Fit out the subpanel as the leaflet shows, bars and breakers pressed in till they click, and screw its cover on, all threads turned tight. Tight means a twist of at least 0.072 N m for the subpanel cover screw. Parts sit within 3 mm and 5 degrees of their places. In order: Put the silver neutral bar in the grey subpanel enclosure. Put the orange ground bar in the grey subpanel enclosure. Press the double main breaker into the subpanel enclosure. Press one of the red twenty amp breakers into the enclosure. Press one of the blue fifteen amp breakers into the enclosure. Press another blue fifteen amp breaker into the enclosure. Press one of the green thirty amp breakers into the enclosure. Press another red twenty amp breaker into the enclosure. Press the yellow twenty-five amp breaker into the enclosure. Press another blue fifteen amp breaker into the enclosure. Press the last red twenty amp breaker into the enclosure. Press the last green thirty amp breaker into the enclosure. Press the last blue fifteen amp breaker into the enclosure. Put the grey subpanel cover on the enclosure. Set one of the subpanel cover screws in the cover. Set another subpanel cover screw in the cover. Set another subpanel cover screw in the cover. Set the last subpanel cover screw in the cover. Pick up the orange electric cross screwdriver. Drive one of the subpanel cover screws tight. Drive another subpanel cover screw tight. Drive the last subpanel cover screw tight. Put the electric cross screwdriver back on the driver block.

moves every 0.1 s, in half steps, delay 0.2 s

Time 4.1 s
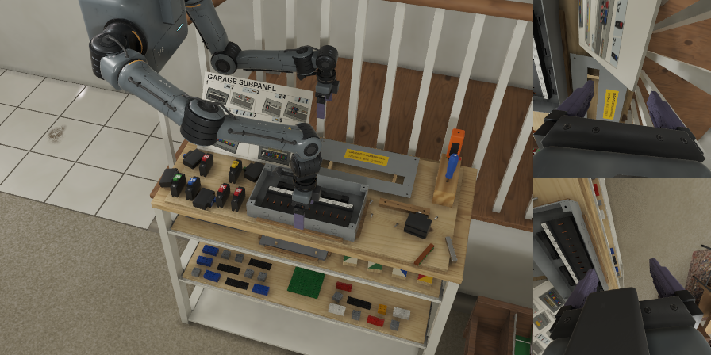C546 R516852544500600500468500405094e451750533 L540859675500600500532500595094e453817697

hold
R497504515504498501500
R492508539510498500500
R485516570517496500500
R479522600525494503500
R475528619531492505500
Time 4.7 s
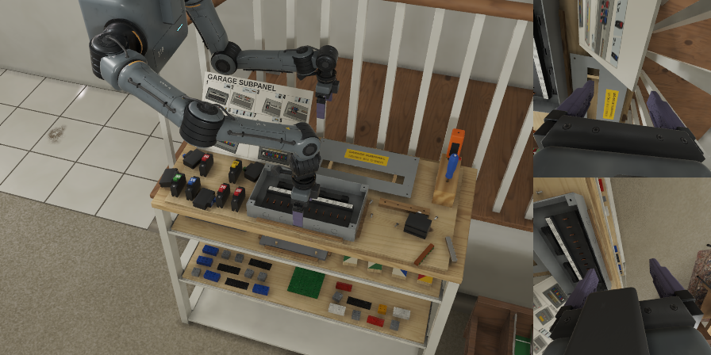C546 R515854550500600505470505405094e451751533 L540859675500600500532500595094e453817697

R476528625532492503500e496532509
R473526625533492501500e496536509
R473522625533492501500e496538512
R470514626535492503500
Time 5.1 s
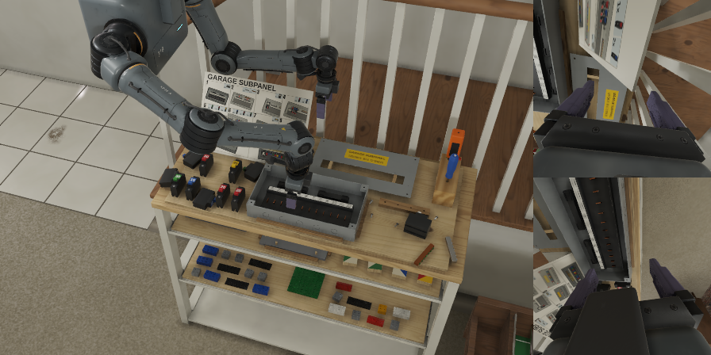C546 R509860576496596528475526407094e450758534 L540859675500600500531500595094e453817697

R470502626538494502500
R469488625540496502500
R465476622542496503500
R464464621543498501500e482534502
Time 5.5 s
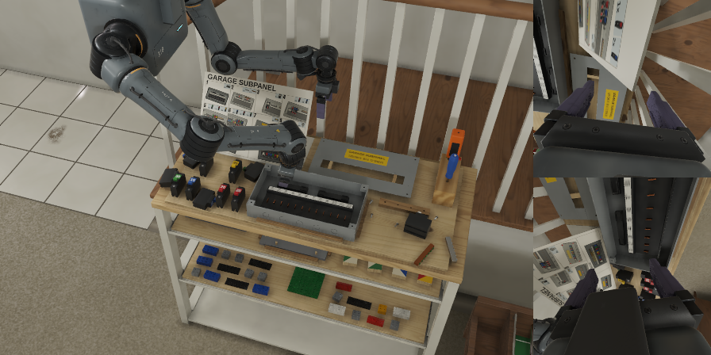C546 R503861604493585552479550416094e449767537 L540859675500600500532500595094e453818697

R465456620543500501500
R463452616543498501500
R462452617545498502500
R464446614548500502500
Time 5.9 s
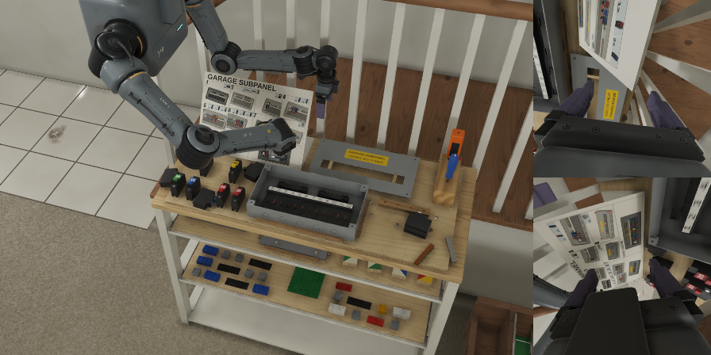C546 R493852634490561579479576439094e444778539 L540859675500600500532500595094e453817697

R467438609549502500500
R472424595552504500500
R476408576554508499500e456550513
R483398552557512499500e448548508
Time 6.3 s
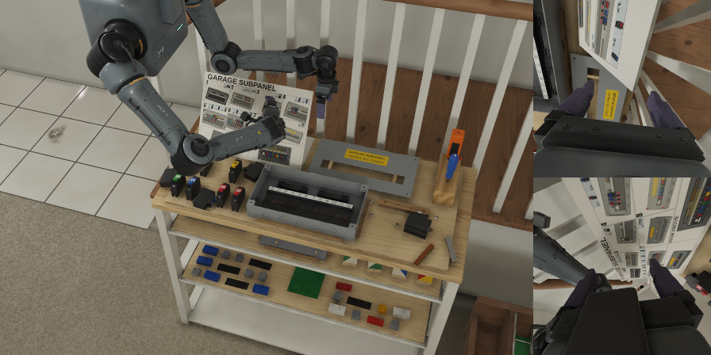C546 R486840656490533594478592466094e439787543 L540859675500600500532500595094e453817697

R489390534558516497500e443550509
R492386521557518499500
R495384514557518499500
R496388502557518496500
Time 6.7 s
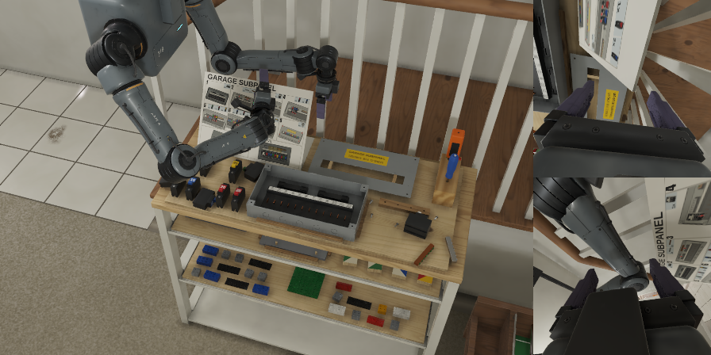C546 R483814667501485599479597515094e425801547 L540859675500600500532500595094e453817697

R495394487555522495500
R494404464552526495500
R491418443549530496500e420536524
R491430418546536493500
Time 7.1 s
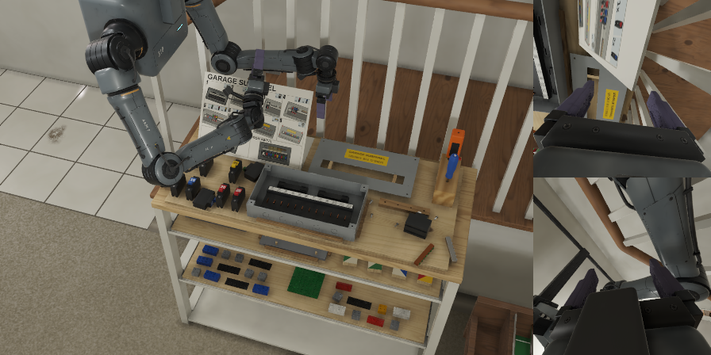C546 R482790664515447583487582555094e411811554 L540859675500600500531500595094e453817697

R490442395545540492500
R488452382542540493500
R487454376540542492500
R480458376537544492500e413510534
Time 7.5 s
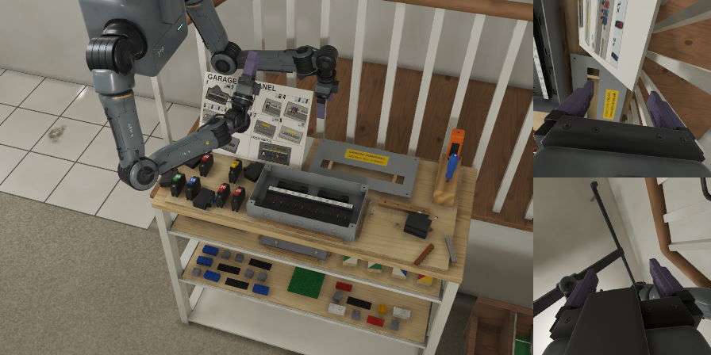C546 R480776642532422554511560580094e390817557 L540859675500600500532500595094e453817697

R469464378535546493500e413504534
R455472380527546492500
R440482387519546494500
R427490395512546494500
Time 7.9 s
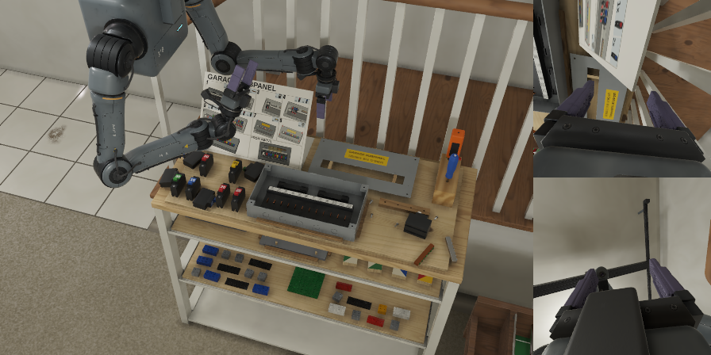C546 R475769618539411524538540583094e376818562 L540859675500600500532500595094e453817697

R417496403506546495500
R415498406502546497500e407460503
R413498407501544496500e413456510
R414498410501544496500e420458524
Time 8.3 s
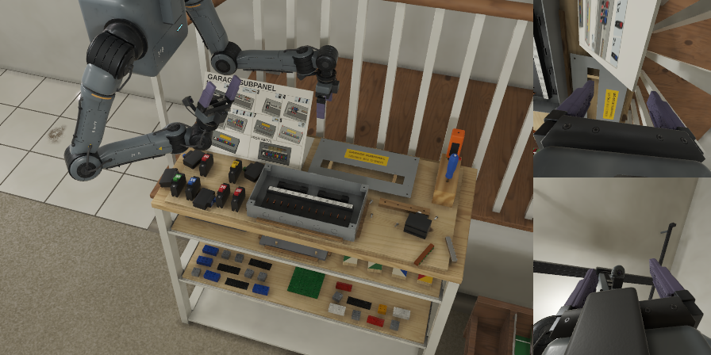C546 R458767595541409504566533567094e354813565 L540859675500600500532500595094e453817697

R418500415502542497500e426460539
R432500433502534497500
R455500453502524497500
R475500473501514498500
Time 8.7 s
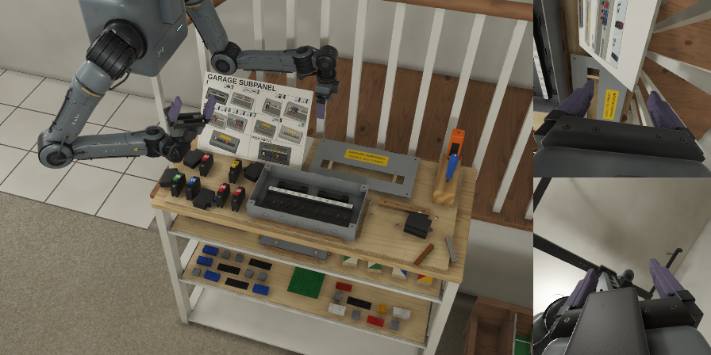C546 R440767576538408492585531543094e336803568 L540859675500600500532500595094e453817697

R490500490
hold
hold
hold
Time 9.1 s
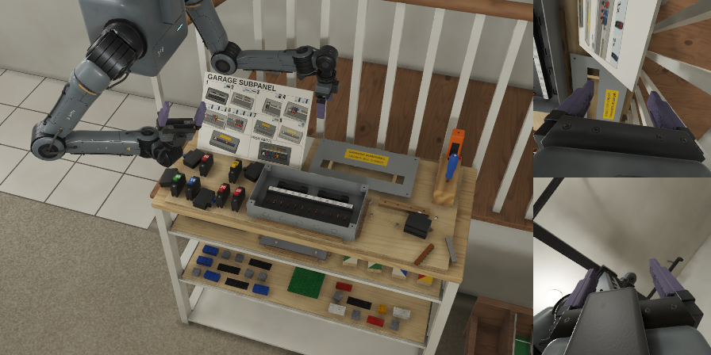C546 R435767571537408488588531535094e331800574 L540859675500600500532500595094e453817697

hold
hold
B504500497
B511501491
B519502485
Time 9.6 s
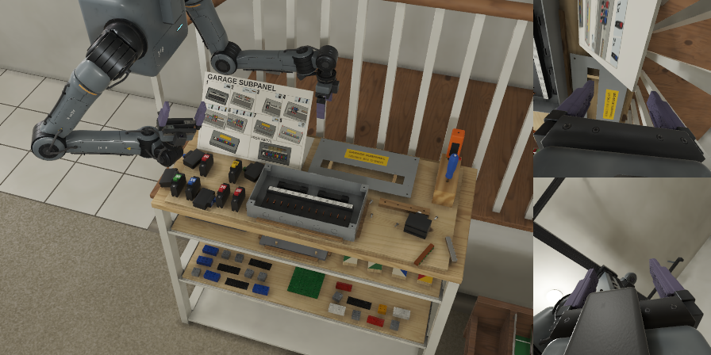C546 R435767571537408488588530535094e331800574 L540859675500600500532500595094e453817697

B526503479
B532503474
R501500498 B539503469
B545503464
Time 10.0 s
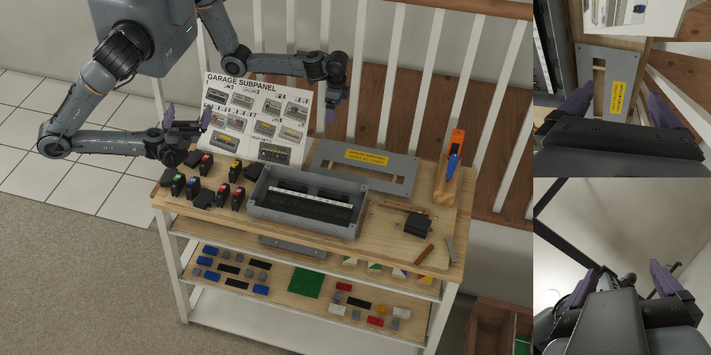C546 R441767566536408486590531530094e337800575 L552859664500600500538500593094e467817691

B550503459
B555503455
B559504452
B562504450
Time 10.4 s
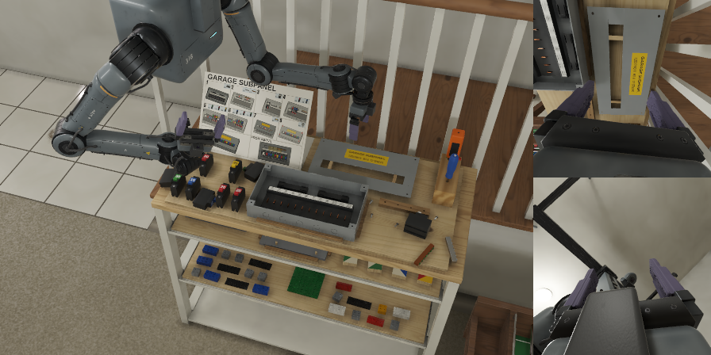C546 R452767555534408482593531518094e350800577 L574859638500600500549500587094e493817676

B565504447
B568504445
B570504444
B570503443
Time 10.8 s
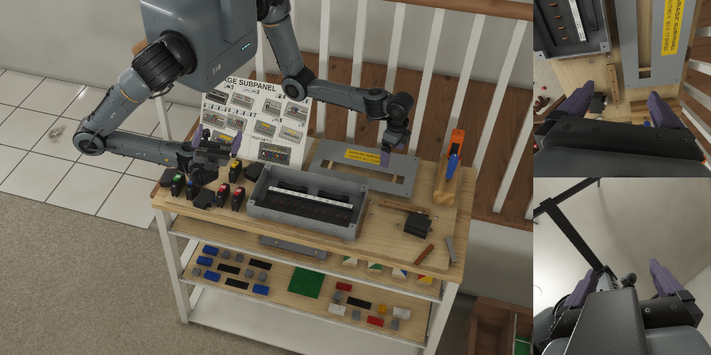C546 R463767539530408476595531503094e366800578 L597859601500600500562500578094e524817652

B570503443
B569504444
B568504445
B566504447
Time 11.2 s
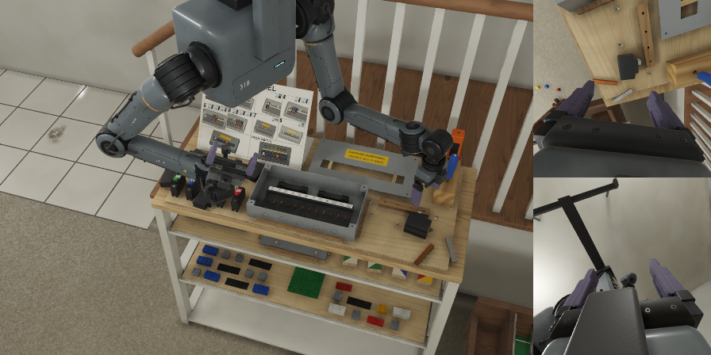C546 R473767519526408472594531486094e384800575 L616859557500600500575500566094e552817620

B562503449
B558503452
B554504456
B550504460
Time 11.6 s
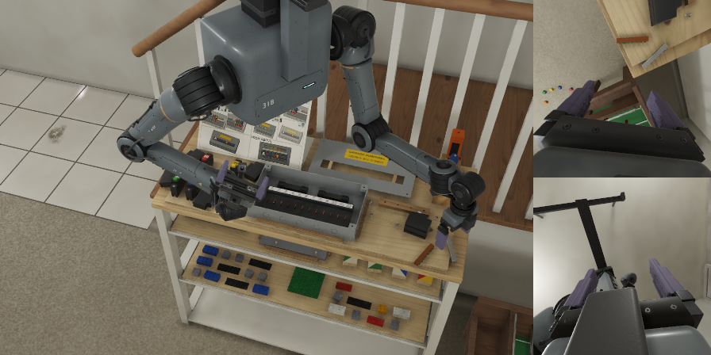C546 R478767501521408468591530471094e399800569 L625859515500600500585500553094e572817587

B544503464
B538503469
B532503474
B525502480
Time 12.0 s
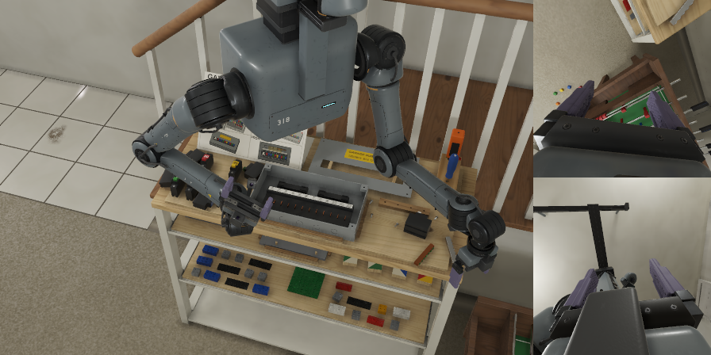C546 R481767487517408466587530461094e410800564 L628859485500600500590500543094e584817563

B518501486
B510501491
hold
hold
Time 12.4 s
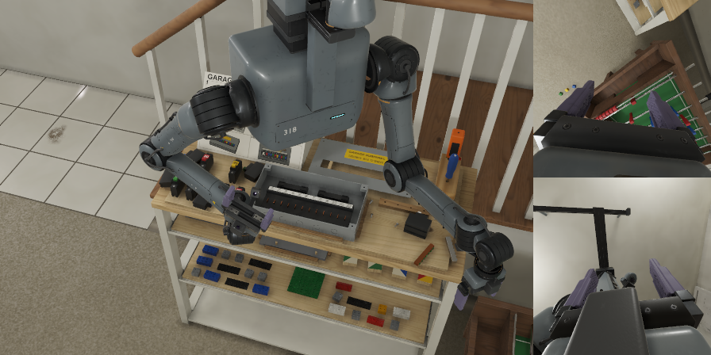C546 R481767481515408465585530457094e414800562 L628859472500600500592500539094e587817553

hold
hold
hold
hold
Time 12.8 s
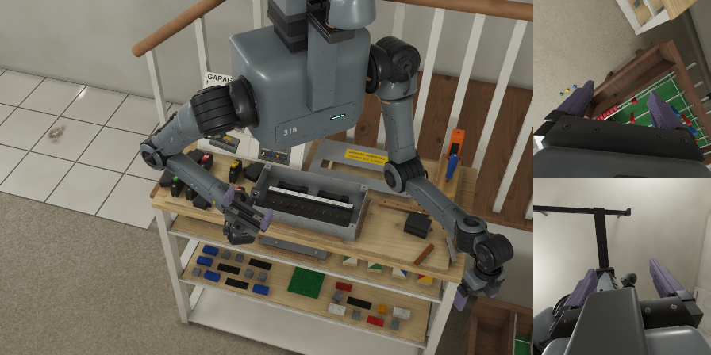C546 R481767482515408465585530457094e414800562 L628859472500600500592500539094e587817552

L505496489499510492460
L513490478495524482460
L520486468493534475460
L523482460490542469500
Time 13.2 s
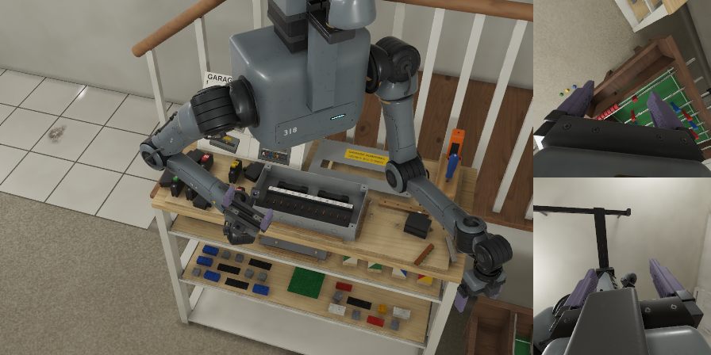C546 R481767481515408465585530457094e414800562 L630858469507600498595494531094e590817552

L522482454490546466460
L521482456491548467461
L516486460493548468500
L510490465494548467500
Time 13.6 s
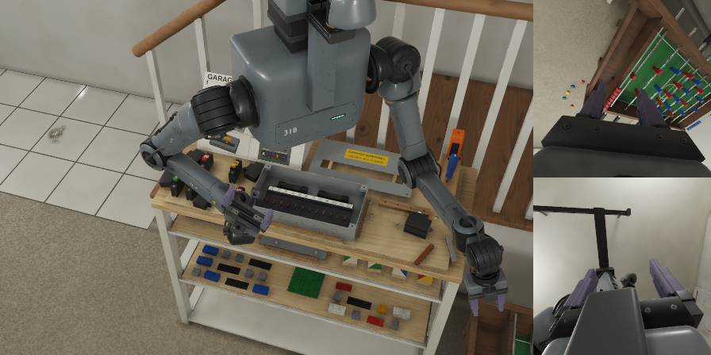C546 R481767481515408465585530457094e414800562 L635854460528595486596471499054e600815555

L505494469496548468500
L500498473500548468500
L496502478500548468500
L494506481500548468500
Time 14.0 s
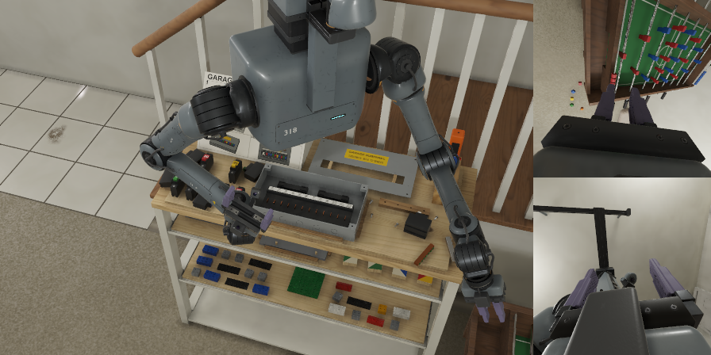C546 R481767481515408465585530457094e414800562 L636853454542586473582451470028e610812559

L494512488505548469500
L492516494507548469500
L490522503507548469500
L489528512509548470500
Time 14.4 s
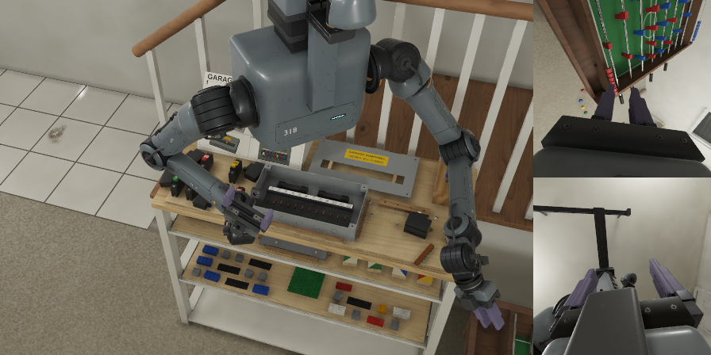C546 R481767481515408465585530457094e414800562 L634855450550575456546434440028e629800561

L489534519511550471500
L489538526511548471500
L492540536513548470500
L493542544513548470500
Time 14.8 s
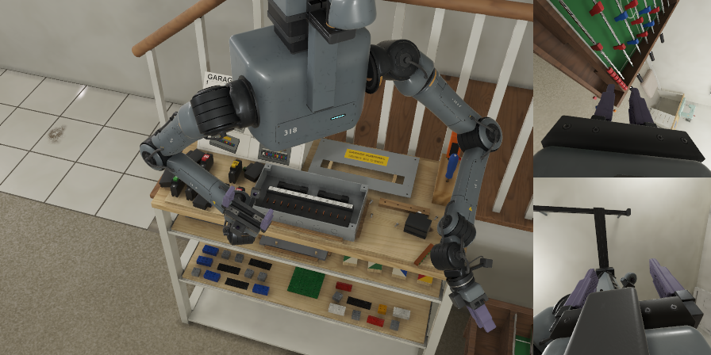C546 R481767481515408465585530457094e414800562 L632861453548568444510433427028e637792561

L495546555515548472500
L497550567517548473500
L500552576517548473500
L502552584518548474500
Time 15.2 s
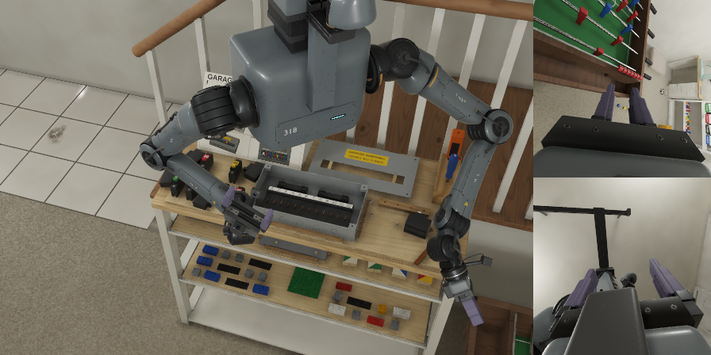C546 R481767481515408465585530457094e414800562 L631872466539565435463446424028e644784565

L504552596517546475500
L507548605519546477500
L510546615519544479500
L513540617518542481500
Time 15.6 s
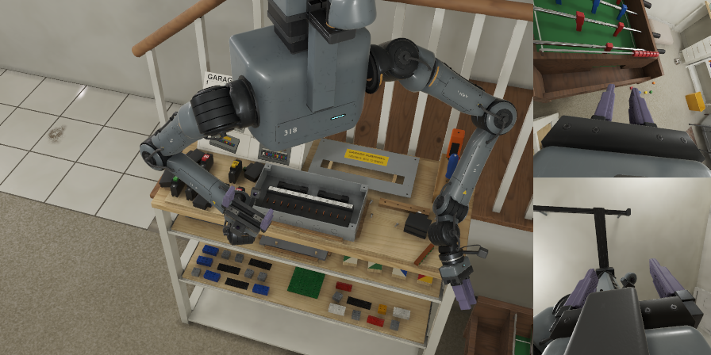C546 R481767481515408465585530457094e414800562 L632884487528568432429467438028e648779573

L512536618517540483500
L511530620518536485500
L510522622518534488500
L509514623516532492500
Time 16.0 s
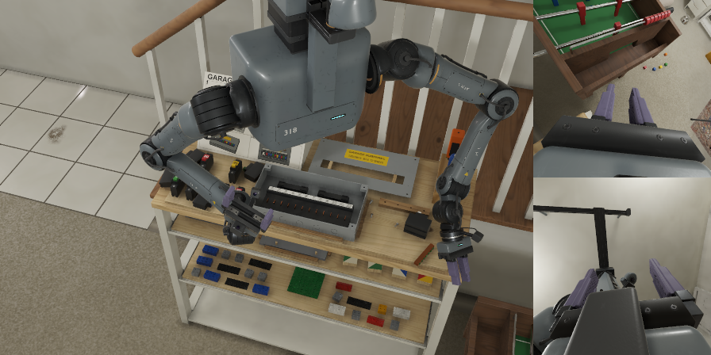C546 R481767481515408465585530457094e414800562 L634891510518573434411483457028e650775581

L510506625515530493500
L510504625515528493500
L510504622515528493500
L508504613515526493500
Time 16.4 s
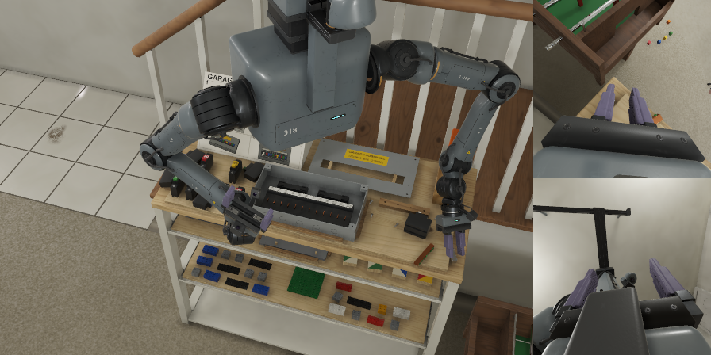C546 R481767481515408465585530457094e414800562 L636893538508580441403494479028e652768592

L508502586511520495500
L504502557507514497500
L502502526
L500500507
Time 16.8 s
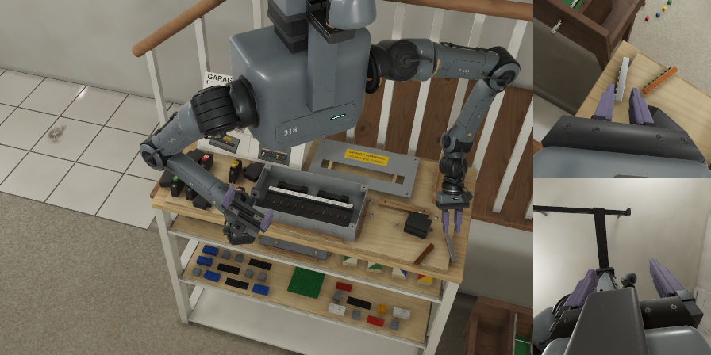C546 R481767481515408465585530457094e414800562 L637894561501585448400500497028e652761600

L500500500
hold
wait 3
L501514491
L503530482
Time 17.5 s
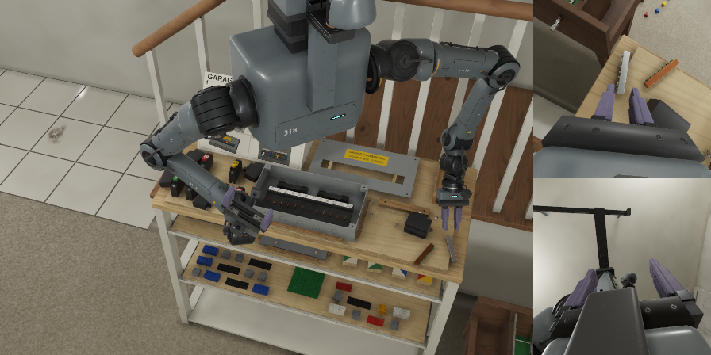C546 R481767481515408465585530457094e414800562 L637894562501585448400500497028e652761600

L502540477
L500542476501502498500
L501536478
L501528484500500500500
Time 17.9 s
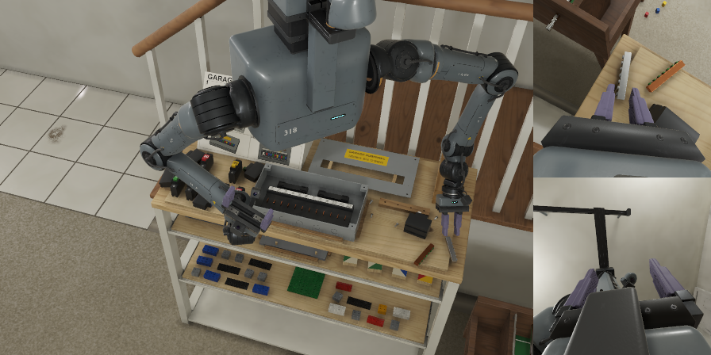C546 R481767481515408465585530457094e414800562 L638900559501585448400500497028e651767597

L500516493
hold
hold
hold
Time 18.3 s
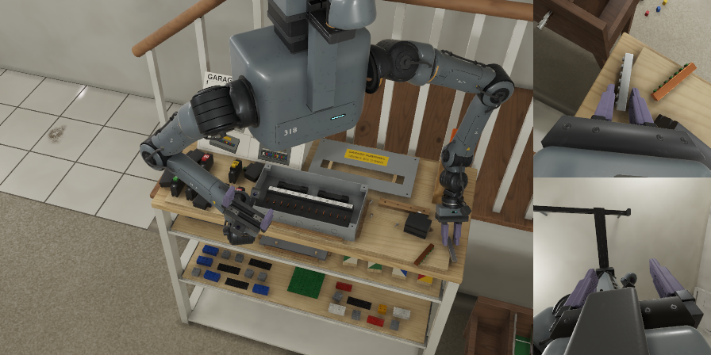C546 R481767481515408465585530457094e414800562 L638906555501585448400500498028e650772594

L500500500500500500472
hold
hold
hold
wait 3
